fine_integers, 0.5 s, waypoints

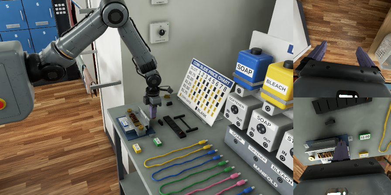R -15 -672 103, 0 -1 -100, -100 -4 0, 1. L 579 58 33, 0 0 -100, 0 100 0, 94. Base. Camera -916 -289 786, 80 -31 -51, -37 -93 -1
-1476,-67189,10307,22599,-21753,38,65,57913,5827,3316,0,31414,9,9400,0,0,0

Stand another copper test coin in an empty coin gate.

2493,-59902,8520,22639,-21793,-1,0,57891,5823,3316,1,31414,-1,9400,-8,11,3
